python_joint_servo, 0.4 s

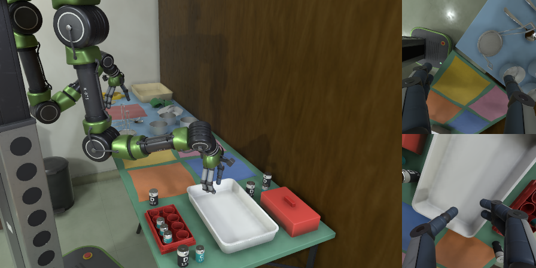R joints 61 -2 110 39 -87 113, 343 -539 912, 7 -7 -100, -98 -18 -5, 40, tips 0 -29 145, 12 28 146, -12 29 146. L joints -5 -2 131 -10 -90 -168, 462 202 1026, 0 0 -100, 98 17 0, 126, tips 0 75 145, 12 -74 147, -12 -74 147. Torso joints 698. Base. Camera -408 -1111 1523, 70 60 -40, 66 -75 3
right.servo_j([1.059, -0.039, 1.917, 0.678, -1.524, 1.964])
right.gripper.move(0.040)
right.move_thumb(0.000, -0.029, 0.145)
right.move_index(0.012, 0.028, 0.146)
right.move_middle(-0.012, 0.029, 0.146)
left.servo_j([-0.096, -0.040, 2.291, -0.172, -1.571, -2.933])
left.gripper.move(0.126)
left.move_thumb(0.000, 0.075, 0.145)
left.move_index(0.012, -0.074, 0.147)
left.move_middle(-0.012, -0.074, 0.147)
torso.move(0.698)
base.move(0.000, 0.000, 0.000)

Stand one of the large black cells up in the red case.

right.servo_j([0.906, 0.257, 1.568, 0.702, -1.615, 1.854])
right.gripper.move(0.041)
right.move_index(0.012, 0.027, 0.146)
left.servo_j([-0.096, -0.041, 2.292, -0.172, -1.571, -2.933])
